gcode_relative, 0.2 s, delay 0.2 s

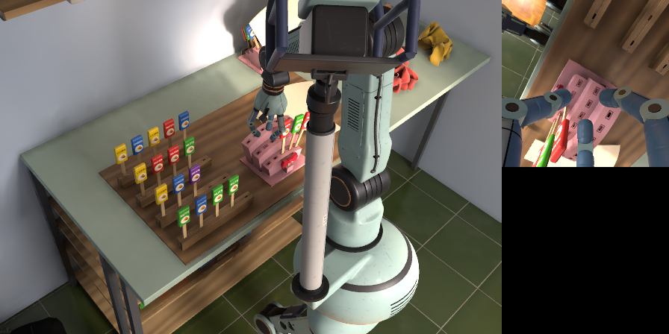R 309 -27 221, -2 5 -100, 100 3 -1, 34, tips 0 -25 147, 21 13 147, -21 12 147. Base. Camera -436 800 1242, 48 -50 -73, -67 -74 6

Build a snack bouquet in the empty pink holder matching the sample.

G91 G1 X-9.0 Y43.6 Z-7.4 A0.0 B-0.3 C-0.5 S33.5
